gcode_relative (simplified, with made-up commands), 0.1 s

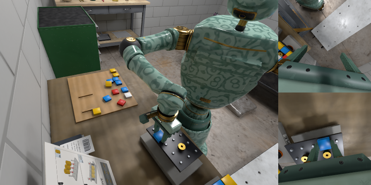R 538 -166 119, 0 0 -100, -54 -84 0, 37. L 507 356 257, 0 0 -100, 0 100 0, 110. Base. Camera 882 -148 625, -70 -25 -67, -40 91 7

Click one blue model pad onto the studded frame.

T1 G91 G1 X-0.3 Y0.4 Z-0.5 A0.0 B0.0 C0.0 S47.3
